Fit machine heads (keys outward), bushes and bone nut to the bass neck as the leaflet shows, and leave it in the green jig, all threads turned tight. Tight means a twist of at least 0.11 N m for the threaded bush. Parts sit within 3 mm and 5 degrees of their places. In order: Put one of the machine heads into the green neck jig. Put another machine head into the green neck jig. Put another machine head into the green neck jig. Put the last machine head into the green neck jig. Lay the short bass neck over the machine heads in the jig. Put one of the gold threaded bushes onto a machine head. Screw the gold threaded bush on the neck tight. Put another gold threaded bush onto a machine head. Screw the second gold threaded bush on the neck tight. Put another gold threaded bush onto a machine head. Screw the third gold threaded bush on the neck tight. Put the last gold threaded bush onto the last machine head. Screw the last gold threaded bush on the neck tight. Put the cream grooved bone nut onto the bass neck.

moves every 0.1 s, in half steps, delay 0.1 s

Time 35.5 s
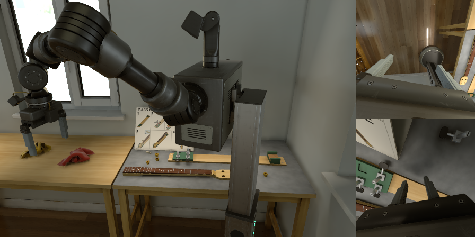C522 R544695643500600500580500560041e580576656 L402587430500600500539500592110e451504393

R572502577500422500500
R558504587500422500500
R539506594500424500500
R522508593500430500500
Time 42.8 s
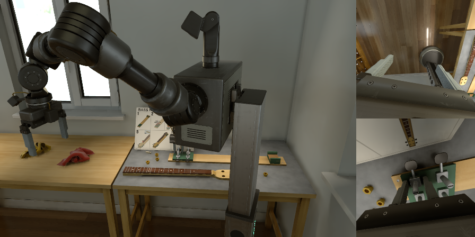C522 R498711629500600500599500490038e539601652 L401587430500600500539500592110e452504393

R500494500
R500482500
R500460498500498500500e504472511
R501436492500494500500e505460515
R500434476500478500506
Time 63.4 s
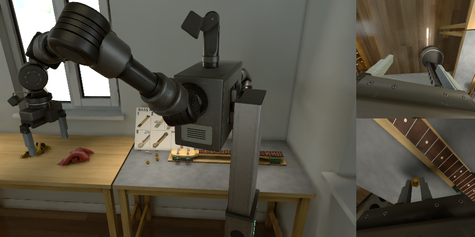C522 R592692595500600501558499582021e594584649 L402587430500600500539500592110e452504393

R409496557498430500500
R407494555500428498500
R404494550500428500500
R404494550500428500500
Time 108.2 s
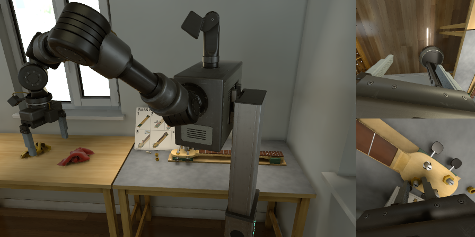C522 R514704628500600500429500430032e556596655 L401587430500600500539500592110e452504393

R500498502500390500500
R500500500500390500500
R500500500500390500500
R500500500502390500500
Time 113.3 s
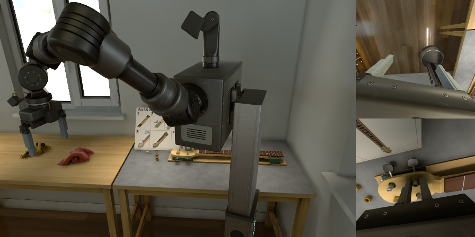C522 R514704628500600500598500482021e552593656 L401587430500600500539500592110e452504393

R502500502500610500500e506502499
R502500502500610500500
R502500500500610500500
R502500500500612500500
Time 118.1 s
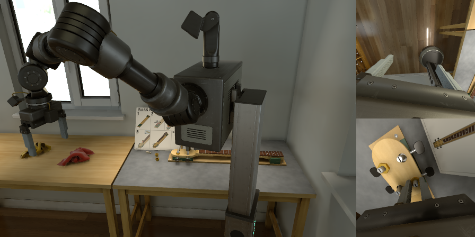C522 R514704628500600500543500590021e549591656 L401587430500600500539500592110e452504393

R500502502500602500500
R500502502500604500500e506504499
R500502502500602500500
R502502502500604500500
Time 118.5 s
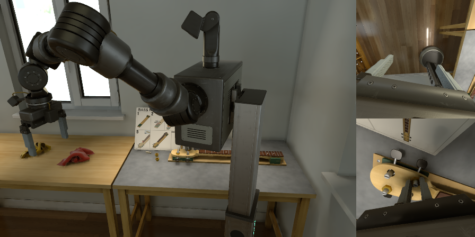C522 R514704628500600500593500537021e551592656 L402587430500600500539500592110e452504393

R502502502500604500500
R502502502500604500500
R502502502500604500500e502504498
R502502502500602500500
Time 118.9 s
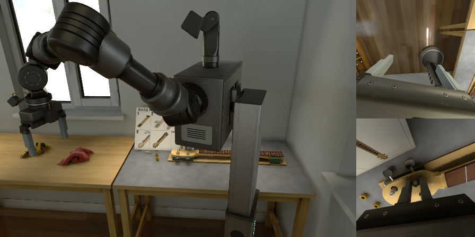C522 R514704628500600500589500455021e553594656 L402587430500600500539500592110e452504393

R502502500500602500500
R502502500500602500500
R502502500500602500500
R502502500500602500500e502504498
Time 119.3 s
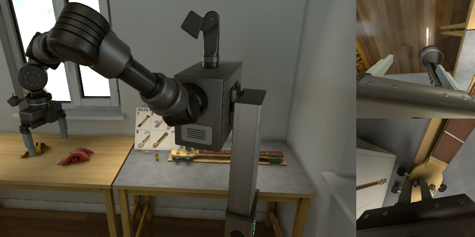C522 R514704628500600500543500410021e554595655 L401587430500600500539500592110e452504393

R502502500500600500500
R502502500500590500500
R502502500500574500500
R502502500498558500500
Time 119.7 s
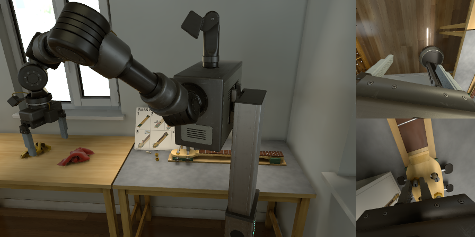C522 R514704628500600500478500403021e555595655 L401587430500600500539500592110e452504393

R502502500498544500500
R502502500500528500500
hold
hold
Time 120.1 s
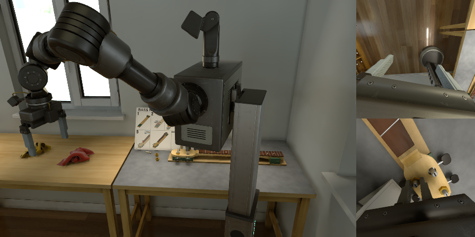C522 R514704628500600500454500411022e556596655 L401587430500600500539500592110e452504393

R500502502
R500502502500506500500
R500502502500518500500
R500502502500528500500
R500502502500522500500
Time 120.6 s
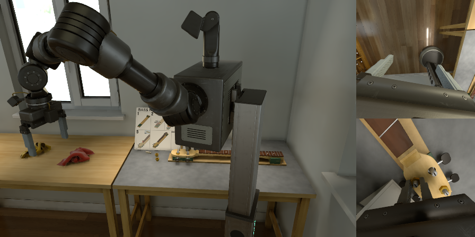C522 R514704628500600500451500413022e556596655 L401587430500600500539500592110e452504393

hold
hold
R502502500500504500511
hold
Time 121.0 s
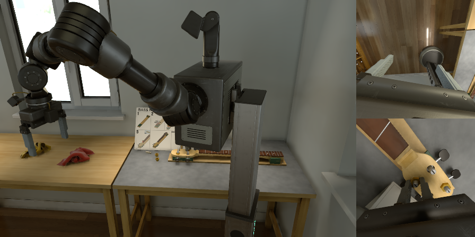C522 R514704628500600500444500417023e556596655 L401587430500600500539500592110e452504393

hold
R500500500
R498498500
R500488500
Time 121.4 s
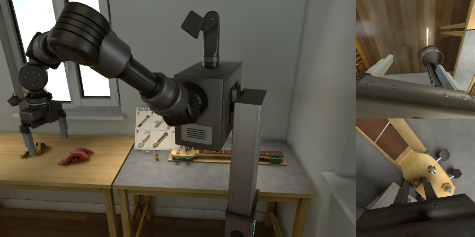C522 R514705628500600500443500418034e556597655 L401587430500600500539500592110e451504393

R498474500500498500500
R490454500500488500500
R477444502500474500500e488470510
R463458504500456500500
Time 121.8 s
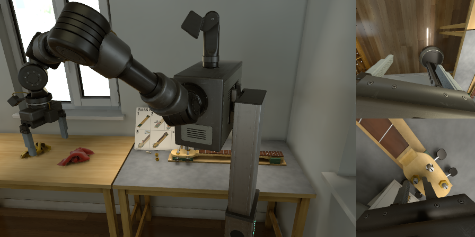C522 R514699628500600500445500416034e556594655 L401587430500600500539500592110e451504393

R451482504500442498500
R442496504500432498500
R436498505500426500503
R436500505500426500500
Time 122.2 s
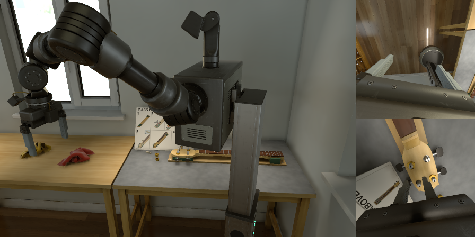C522 R504694629500600500482500402034e549592656 L402587430500600500539500592110e452504393

R440500504500428500500
R438500504500426500500e443498492
R438500506502426500500
R436498505502426500500
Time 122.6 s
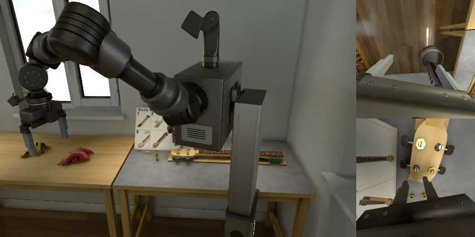C522 R491694630500600499535499406037e538593654 L402587430500600500539500592110e451504393

R436500505500426500500
R438500506500426500500
R440500504500426500500
R438498504500426502500
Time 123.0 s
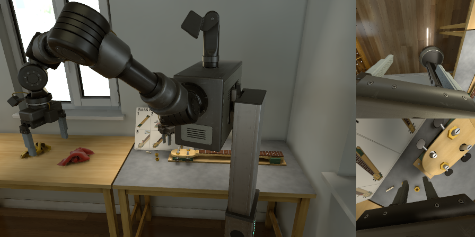C522 R476694631500600500582499443037e523593651 L401587430500600500539500592110e451504393

R440502506500428502500e442488482
R446516505502436500500e443498476
R453532504502446500500e450514471
R471552501500466500500e466528472
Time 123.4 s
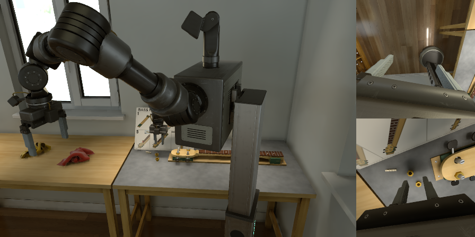C522 R465695632500600500599500484037e514592647 L402587430500600500539500592110e452504393

R490562500500486502500e480534476
R500554500
R502536500
R502518500
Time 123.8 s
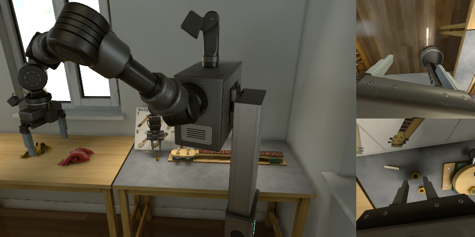C522 R461706632500600499600500500037e508598642 L401587430500600500539500592110e452504393

hold
hold
hold
R500510500500498500500
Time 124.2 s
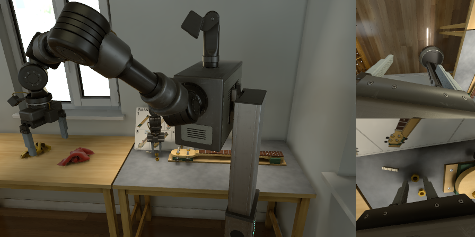C522 R461709632500600500600500500037e508600641 L401587430500600500539500592110e451504393

R498522500500496500500
R498528500
R498526502
R500518500
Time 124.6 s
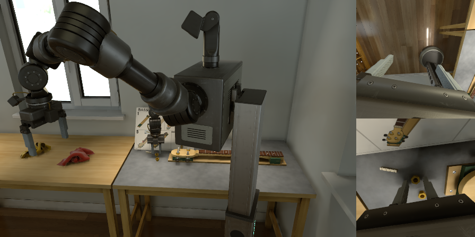C522 R461713632500600500600500502037e507603639 L401587430500600500539500592110e451504393

R500506498
hold
R500498500500500500463
hold
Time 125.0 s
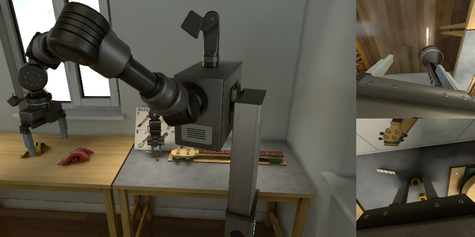C522 R461715632500600500600500502037e507604638 L401587430500600500539500592110e451504393

R500500500
hold
hold
hold
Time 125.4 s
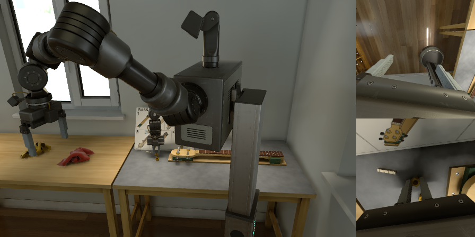C522 R461714632500600500600500502021e507604638 L401587430500600500539500592110e451504393

R500488500
R500472500
R500448502
R504428501500498500500
R511416498500484500500
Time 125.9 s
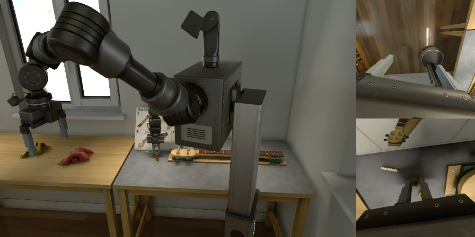C522 R461709632500600500600500502021e508600641 L401587430500600500539500592110e451504393

R519420493500466498500
R530444489500448498500
R541472487500434498500
R545492487500426500500e523476518
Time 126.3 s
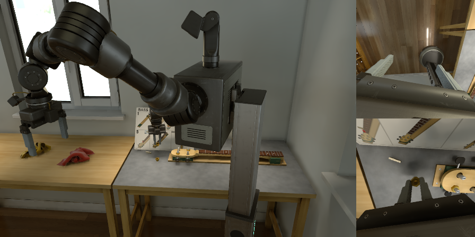C522 R465693631500600500597500524021e513590647 L402587430500600500539500592110e451504393

R543494487498424500500
R545494485498424500500
R545494485500424500500
R545496485500426500500
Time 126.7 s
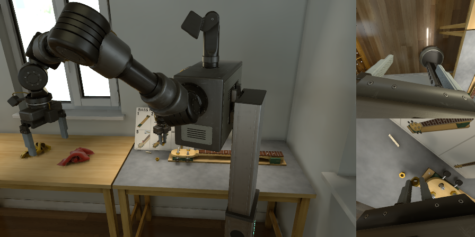C522 R474691628500600500571500571021e518586651 L401587430500600500539500592110e452504393

R545494485500426500500
R545494487500426500500
R543494487500424500500e521486510
R543496485500426500500e517484509
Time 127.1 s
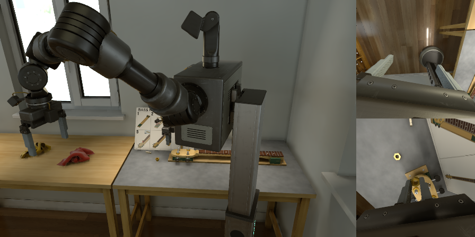C522 R485690625500600500516500599021e525583654 L401587430500600500539500592110e452504393

R543494485500426500500
R545494485500426498500
R545494487500424500500
R545494487500424500500
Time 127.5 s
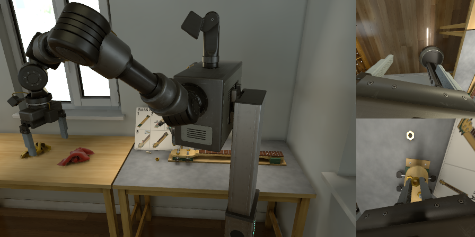C522 R493689622500600500469500595021e528581655 L401587430500600500539500592110e452504393

R545494487500426500500
R543494485500426500500
R543496485498426498500e532506505
R543494485500426498500
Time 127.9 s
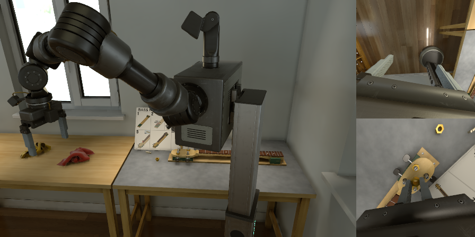C522 R503688619500600500419500559021e535580657 L401587430500600500539500592110e452504393

R543496487500428500500
R537498488500436500500
R532504491500446500500
R521514494500466500500
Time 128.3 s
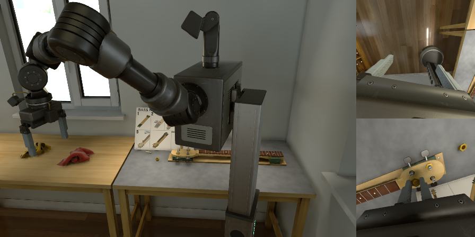C522 R511687616500600500402500519021e540581658 L401587430500600500539500592110e452504393

R509522497500486500500
R502518498500496500500
R500506500500498500500
hold
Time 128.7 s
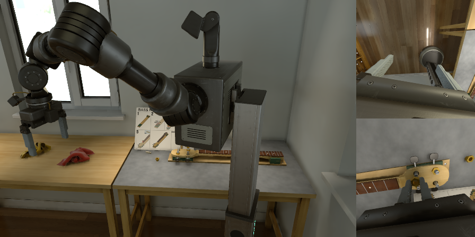C522 R514691616500600500400500502021e541583658 L401587430500600500539500592110e452504393

hold
R500510502
R498520502
R496530501
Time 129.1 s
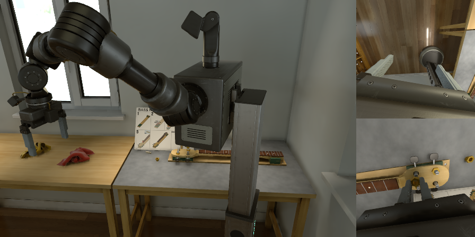C522 R513691616500600500400500502021e541584657 L402587430500600500539500592110e452504393

R496534501
R498530502
R500526500
R500522502
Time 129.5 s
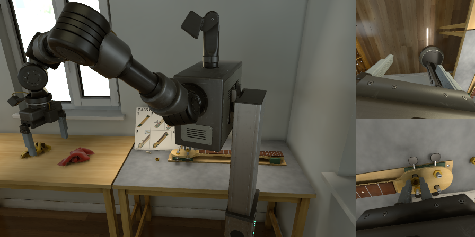C522 R513698616500600500400500502021e539587656 L401587430500600500539500592110e452504393

R500520502
R500516502
R500514500
hold
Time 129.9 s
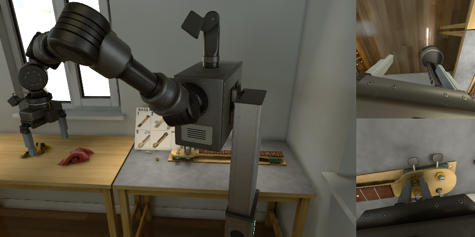C522 R513702616500600500400500502021e539590656 L402587430500600500539500592110e452504393

hold
hold
hold
R500502500
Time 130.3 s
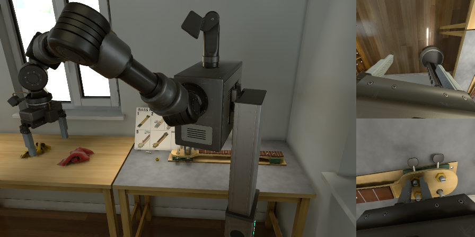C522 R513703616500600500400500502021e539591655 L401587430500600500539500592110e452504393

R500504500500508500500
R500504500500544500500e498502500
R500502500500582500500
R500502500500602502500
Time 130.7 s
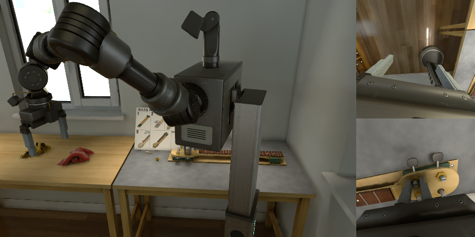C522 R513704616500600500403500523021e539591655 L402587430500600500539500592110e452504393

R500502502500606502500
R498502502500606500500
R498502502500606500500e504504499
R498502502500606502500
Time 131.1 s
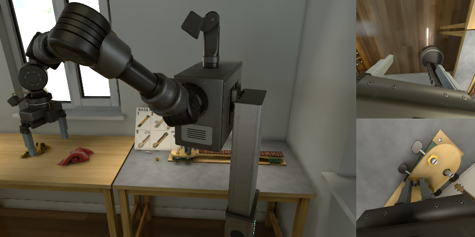C522 R513704616501600500438501579021e541593655 L402587430500600500539500592110e452504393

R498502502500606502500
R498502502502606500500
R498502502502608500500
R500502502500606500500e508506499
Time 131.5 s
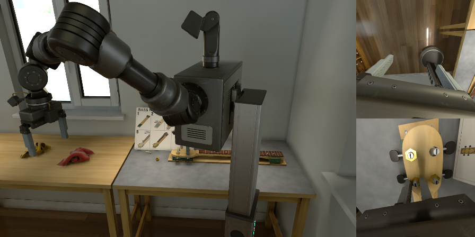C522 R513704616500600500511500599021e543594655 L402587430500600500539500592110e451504393

R500502502500608502500
R500502502502608500500
R500502502500608500500e502504498
R500502502500606500500
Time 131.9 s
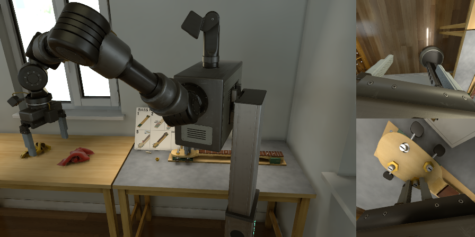C522 R513704616500600500578500563021e545596655 L402587429500600500539500592110e452504393

R500502502500606500500
R500502502500606500500
R500502502500606500500
R500502502500608500500
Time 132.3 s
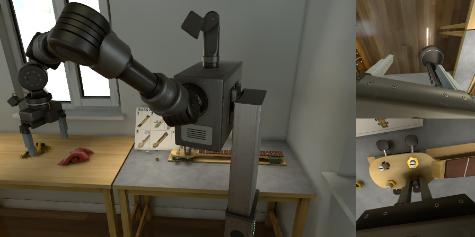C522 R513704616500600499600500491021e546597654 L401587430500600500539500592110e452504393

R500502502500608500500
R500502502500606500500e500504498
R500502502500606500500
R500502502500606500500
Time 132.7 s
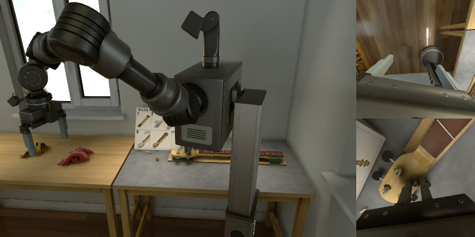C522 R513704616500600500564500423021e548598654 L402587430500600500539500592110e452504393

R500502502500606500500
R500502502500608500500
R500502502500608500500
R500502502500606500500e504502499
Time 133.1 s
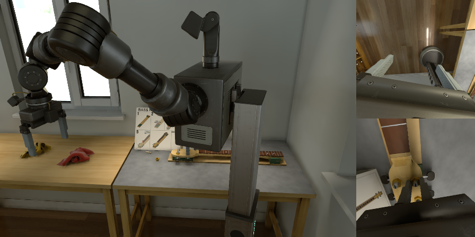C522 R513704616500600500492500400021e549599654 L402587430500600500539500592110e452504393

R500502502500600500511
R500502502500564500500
R500502502500524500500
R500500500
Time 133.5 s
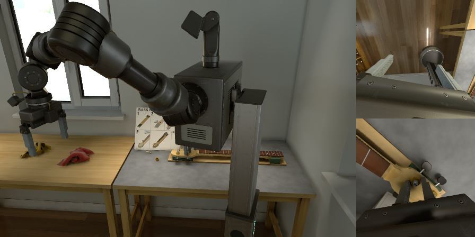C522 R513704616500600500433500426032e550600653 L401587430500600500539500592110e451504393

R500498498500492500500
R500498498500456500500
R500500500500414500500
R500500500500394500500e493494503
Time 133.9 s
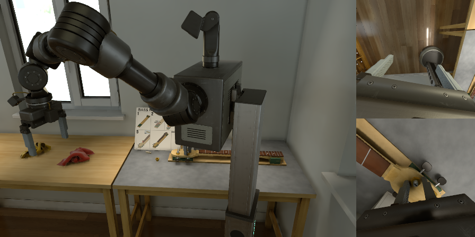C522 R513704616500600500441500419032e550600653 L402587430500600500539500592110e451504393

R500500500500392500500
R500500500500390500500
R502500500500388500500e491490503
R500500500500390500500
